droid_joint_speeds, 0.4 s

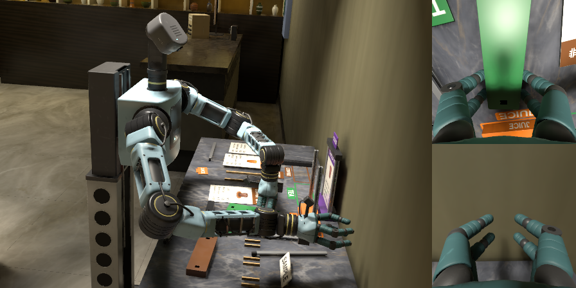R joints 27 58 -48 99 137 34 15, 650 -325 161, 100 -2 -3, -2 -100 1, 33, tips 18 -25 130, 19 25 131, -19 25 131, -19 -25 131. L joints 64 15 -81 87 65 -90 -32, 448 3 23, 0 -1 -100, 21 98 -1, 51, tips 19 33 131, 19 -34 131, -19 -34 131, -19 33 131. Torso joints 633. Base. Camera 368 -1430 782, -7 94 -34, 99 10 5

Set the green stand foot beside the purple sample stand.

[0.00, 0.00, 0.00, 0.00, 0.00, 0.00, 0.00, 0.70, 0.000, 0.000, 0.000, 0.000, 0.000, 0.000, 0.000, 0.000, 0.000, 0.000, 0.000, 0.000, 0.09, 0.02, 0.08, 0.09, 0.09, -0.13, 0.04, 0.67, 0.000, 0.000, 0.000, 0.000, 0.000, 0.000, 0.000, 0.000, 0.000, 0.000, 0.000, 0.000, 0.001, 0.000, 0.000, 0.000]
